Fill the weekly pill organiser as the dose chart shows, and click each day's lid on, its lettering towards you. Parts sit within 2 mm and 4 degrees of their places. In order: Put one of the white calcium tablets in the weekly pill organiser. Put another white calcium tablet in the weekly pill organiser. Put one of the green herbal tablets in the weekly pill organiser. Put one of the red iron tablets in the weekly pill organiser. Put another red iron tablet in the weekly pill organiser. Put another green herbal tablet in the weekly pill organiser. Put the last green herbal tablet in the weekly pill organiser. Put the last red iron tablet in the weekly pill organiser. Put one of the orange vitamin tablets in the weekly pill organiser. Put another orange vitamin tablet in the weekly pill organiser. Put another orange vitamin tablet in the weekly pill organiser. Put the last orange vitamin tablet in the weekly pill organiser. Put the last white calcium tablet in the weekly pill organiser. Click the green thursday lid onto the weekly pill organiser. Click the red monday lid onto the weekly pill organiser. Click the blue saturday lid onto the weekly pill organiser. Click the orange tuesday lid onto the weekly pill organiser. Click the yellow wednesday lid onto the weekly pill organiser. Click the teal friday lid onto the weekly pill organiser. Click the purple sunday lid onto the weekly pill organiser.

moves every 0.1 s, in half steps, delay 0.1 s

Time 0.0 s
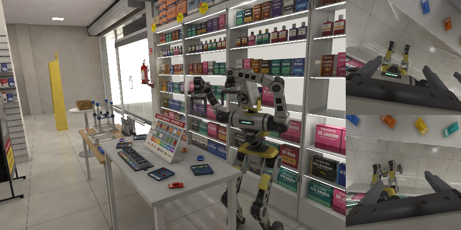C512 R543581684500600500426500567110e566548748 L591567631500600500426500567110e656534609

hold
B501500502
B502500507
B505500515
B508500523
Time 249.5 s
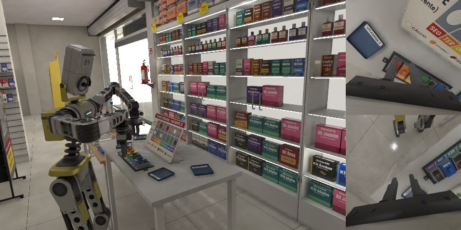C512 R431609538500600501491499600032e413556470 L426615654497600503578504438032e383533699

R553464440498474501500 L513454623507452505500
R540474455499486498500 L511462629506448504500
R521486476 L509476630506446499500
L508490631505444497500e469630509
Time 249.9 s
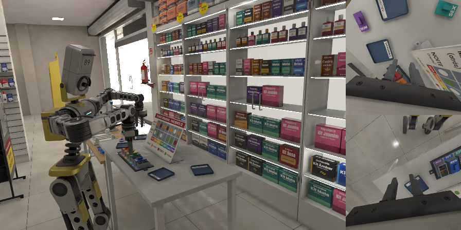C512 R441602526500600500475500597032e406553464 L429606680493600505595508470032e368546706

R500500500 L502510629500438496500e481616498
L501528627498432496500e484568495
L507546620496428497500e492520497
L518554603496428496500e510488502
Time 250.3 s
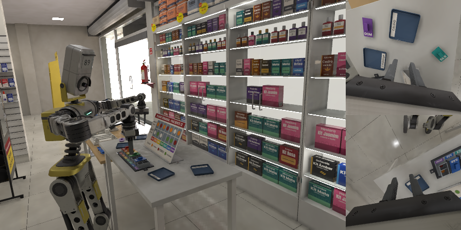C512 R441601526500600500475500597032e406553463 L431609706495600499599505515032e363568706

L524544571499442498500e519478502
L526528538502458499500e521498498
L528518520502468499500e530528494
L530518514502472499500e535544489
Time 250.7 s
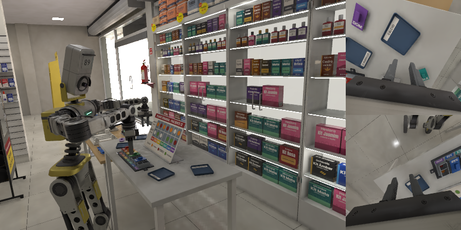C512 R441602526500600500475500597032e406553463 L435618719497600495586505551032e366567706

L529518512502472499500e536546486
L537520506502466499500
L569522485504452500500
L601522469506442499500
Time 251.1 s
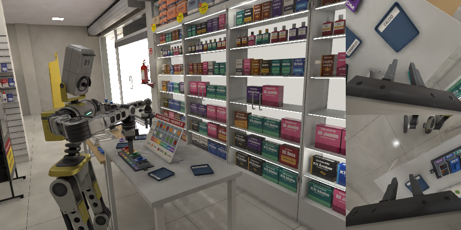C512 R441601526500600500475500597032e406553464 L443622720498600495571505570032e374576703

L621522464506442499500
L614520469506450499500
L581524484506472499500
L546528497
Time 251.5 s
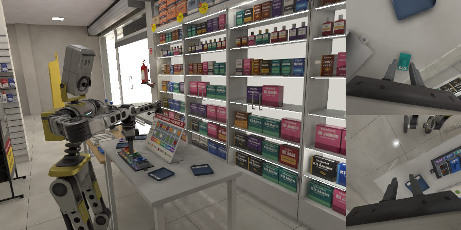C512 R441602526500600500475500597032e406553464 L467626713499600499539502592032e397582691

L520526504502498499500
L505518502
hold
hold
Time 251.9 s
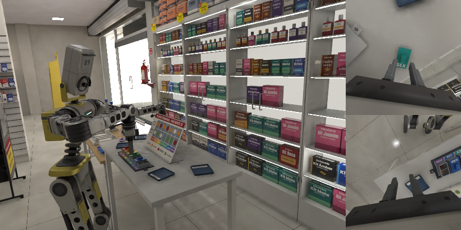C512 R441602526500600500475500597032e406553464 L471631713499600500538501593032e404582687

L501500502
hold
hold
L500504500
L501520497499502498500
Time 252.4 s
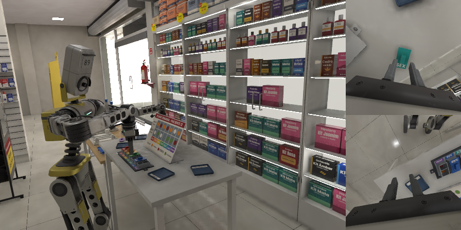C512 R441602526500600500475500597032e406553464 L471631713499600500538500593032e404582687

L504540496
L505542497
L502534499
L498520501
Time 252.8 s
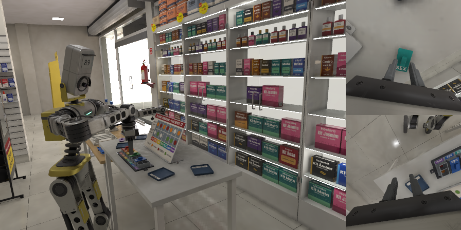C512 R441602526500600500475500597032e406553464 L471638712500600499539501592032e405584686

L500512500
hold
hold
L500500500502500499493
